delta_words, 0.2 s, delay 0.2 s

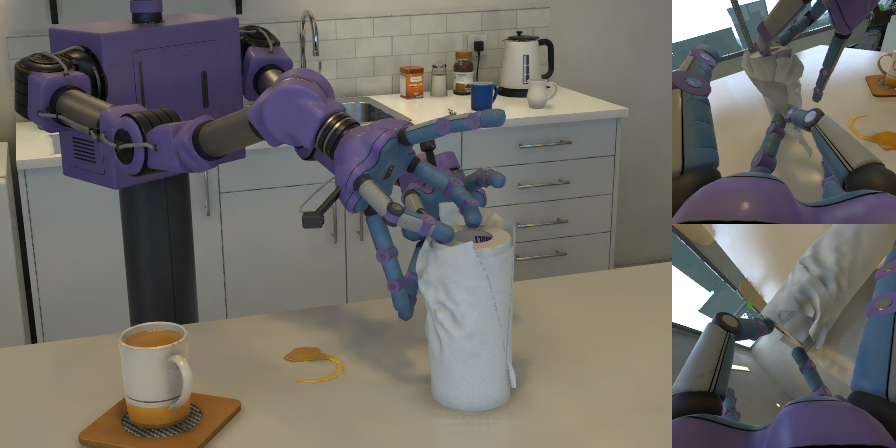R 137 379 1235, 72 46 -52, 58 0 81, 46, tips 0 -33 179, 143 0 160, -1 32 179, -145 0 158. L 147 458 1381, -2 10 -99, -85 -53 -3, 0, tips 0 10 182, 116 0 177, 1 -6 182, -116 0 177. Camera 1633, -1 29 96, 100 2 0

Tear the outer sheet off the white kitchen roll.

R down 4 tipaway 0 open 2t500500500i503500497m503501501r500500500 L right 0t500465475i499500500m500550461r500500500
